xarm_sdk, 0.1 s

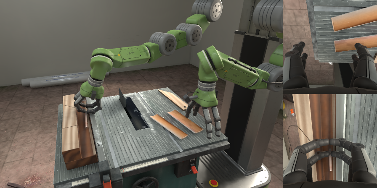R 741 -63 64, 34 -24 -91, -94 0 -35, 0, tips 18 -8 130, 18 6 130, -18 9 131, -18 -8 131. L 326 191 59, 0 0 -100, 0 -100 0, 126, tips 18 74 147, 18 -74 147, -18 -74 147, -18 74 147. Camera 751 731 495, -29 -86 -43, -95 32 -1
right.set_servo_cartesian([741.4, -63.1, 64.2, -159.0, -13.1, -95.0])
right.set_gripper_position(0)
right.move_thumb(18.4, -7.8, 130.0)
right.move_index(18.4, 5.6, 129.9)
right.move_middle(-18.4, 9.0, 130.8)
right.move_ring(-18.4, -8.4, 131.1)
left.set_servo_cartesian([325.7, 190.5, 59.3, 179.9, 0.1, 0.0])
left.set_gripper_position(850)
left.move_thumb(18.4, 74.0, 146.6)
left.move_index(18.4, -74.1, 146.5)
left.move_middle(-18.4, -74.1, 146.5)
left.move_ring(-18.4, 74.1, 146.5)

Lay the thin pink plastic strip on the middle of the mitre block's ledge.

right.set_servo_cartesian([741.3, -63.2, 62.8, -159.1, -13.1, -94.9])
right.set_gripper_position(23)
right.move_thumb(18.4, -11.8, 130.0)
right.move_index(18.4, 10.6, 129.9)
right.move_middle(-18.4, 11.0, 129.8)
right.move_ring(-18.4, -10.4, 130.1)
left.set_servo_cartesian([325.8, 190.5, 59.1, 180.0, 0.0, 0.0])
